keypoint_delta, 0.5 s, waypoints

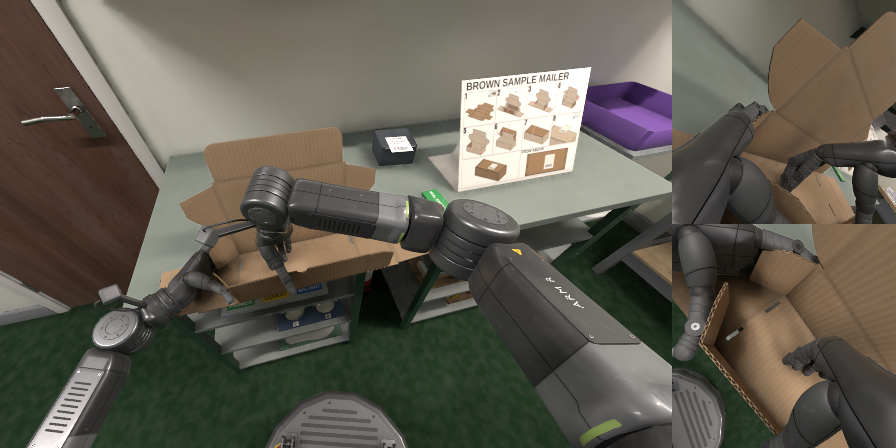R -119 479 280, 23 90 -37, -49 43 76, 96, tips 15 -16 121, 21 99 126, 4 100 125, -12 100 121, -28 100 105. L -206 457 296, 98 2 19, 19 1 -98, 96, tips 15 37 106, 21 -130 107, 4 -130 108, -12 -131 105, -31 -125 83. Base. Head 3 45. Camera 1358, 0 75 66, 100 0 0

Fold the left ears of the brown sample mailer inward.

R501510501502495497505501496t500502501i500504499m500505501r500500500l500500500 L506516495503493510493495508t500499500i500500500m500500500r500499499l500501501 B500500500
